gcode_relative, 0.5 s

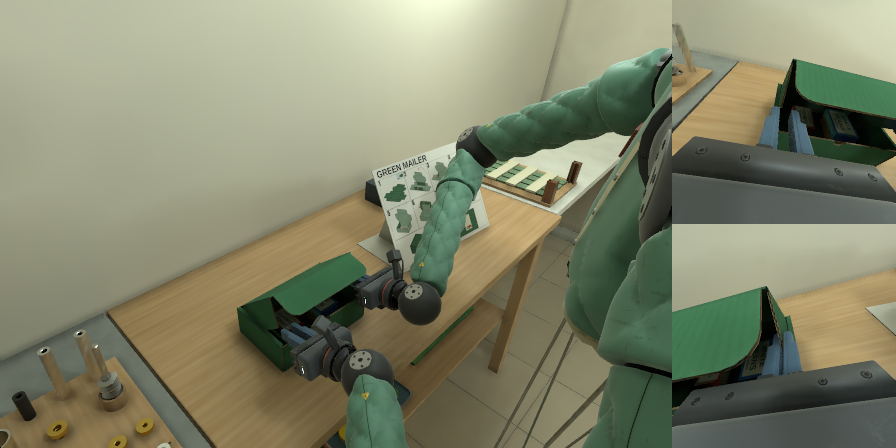R 606 -51 110, 95 -21 -22, -21 -98 -1, 2. L 593 184 126, 95 -21 -25, -22 -98 -1, 14. Base. Camera 179 661 770, 47 -71 -53, -83 -56 2

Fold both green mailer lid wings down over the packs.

T1 G91 G1 X0.7 Y0.3 Z-0.5 A-0.1 B-0.1 C-0.1 S0.2
T2 G91 G1 X-70.2 Y-6.8 Z40.4 A17.0 B14.2 C-17.7 S54.1
M100 (base) 0.1 0.0 0.0
